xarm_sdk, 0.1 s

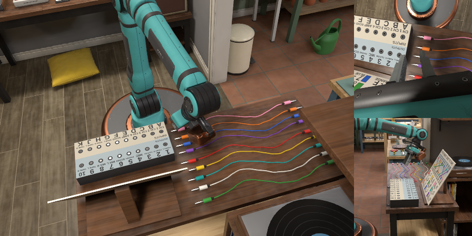R 472 213 951, -38 -33 -86, -66 75 0, 29. Camera 1148 280 1726, -67 -7 -74, -5 100 -6
arm.set_servo_cartesian([472.0, 213.5, 951.3, 179.8, -30.5, -138.7])
arm.set_gripper_position(221)

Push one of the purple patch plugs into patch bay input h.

arm.set_servo_cartesian([473.4, 227.2, 937.0, 179.9, -31.6, -123.8])
